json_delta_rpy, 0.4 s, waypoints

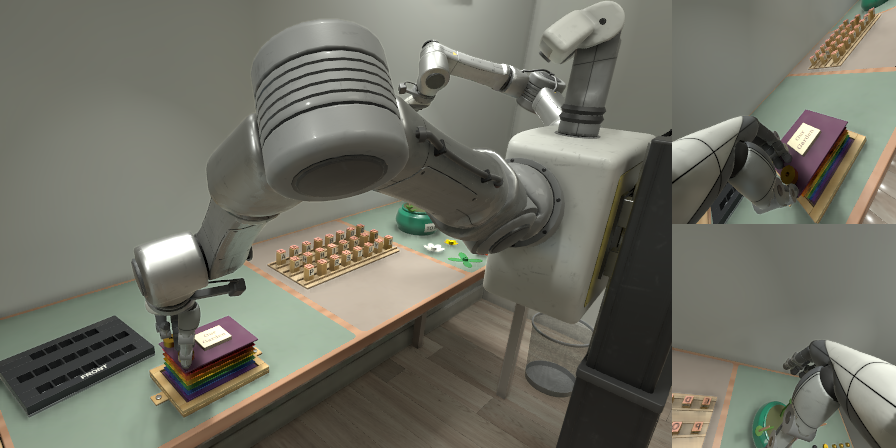R 602 -304 318, 0 0 -100, 87 -49 0, 104, tips 9 -10 133, 25 112 135, 7 113 135, -11 113 131. L 423 531 97, 0 0 -100, -90 43 0, 30, tips 15 -27 134, 26 -74 136, 7 -73 135, -11 -44 71. Base. Camera -161 834 569, 62 -70 -36, -73 -68 5

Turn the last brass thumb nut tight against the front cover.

{"right": {"position": {"x": 0.1, "y": 0.1, "z": 0.0}}, "left": {"position": {"x": -1.6, "y": -0.1, "z": -1.7}, "rotation": {"roll": -0.1, "pitch": 0.1, "yaw": 0.0}, "grip": 0.23, "thumb": {"thumb_x": 0.5, "thumb_y": -3.0, "thumb_z": 0.0}, "index": {"index_x": 0.0, "index_y": 5.0, "index_z": 0.0}, "middle": {"middle_x": 0.0, "middle_y": 4.0, "middle_z": 0.0}, "ring": {"ring_x": 0.0, "ring_y": 0.0, "ring_z": -0.6}}, "base": {"forward": 0.0, "left": -0.1, "turn_left": 0.0}}
